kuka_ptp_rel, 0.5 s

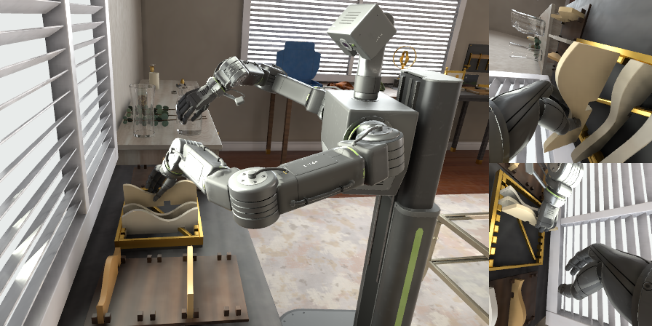R joints 105 52 -85 120 63 -71 10, 567 -149 1031, 45 -35 -82, 63 78 1, 26, tips 13 20 105, 18 59 106, 4 58 105, -10 59 103, -23 61 92. L joints 78 30 -84 92 62 -48 -26, 633 27 849, 52 13 -85, -15 99 6, 8, tips 12 -25 105, 17 -45 106, 3 -46 106, -11 -44 103, -23 -42 92. Torso joints 617. Base. Camera 413 988 1331, -2 -93 -36, -100 0 6

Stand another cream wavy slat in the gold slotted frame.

R: GRIP(26.0)
L: PTP_REL {A1 -0.34, A2 -0.24, A3 0.01, A4 -0.13, A5 -0.47, A6 0.10, A7 0.21}
L: GRIP(0.0)
